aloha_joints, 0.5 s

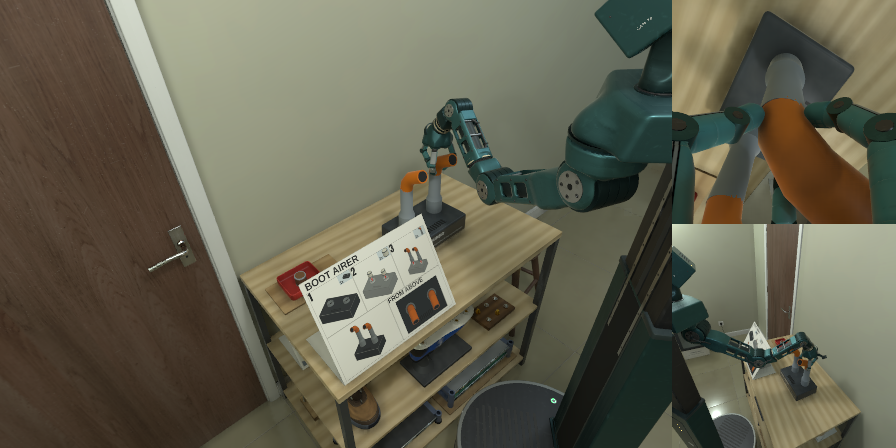R joints 62 51 76 14 -87 162, 387 -509 251, 2 -3 -100, -77 64 -4, 35, tips 0 -26 150, 23 13 150, -22 13 150. Torso joints 702. Base. Camera 353 750 1009, 25 -75 -61, -97 -23 -11
[1.075, 0.896, 1.320, 0.249, -1.518, 2.831, 0.24, 0.000, -0.026, 0.150, 0.023, 0.013, 0.150, -0.022, 0.013, 0.150, 0.702, 0.000, 0.000, 0.000]

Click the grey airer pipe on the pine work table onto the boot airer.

[1.074, 0.899, 1.319, 0.249, -1.517, 2.832, 0.27, 0.000, -0.029, 0.150, 0.026, 0.014, 0.151, -0.025, 0.015, 0.151, 0.702, 0.000, 0.000, 0.000]
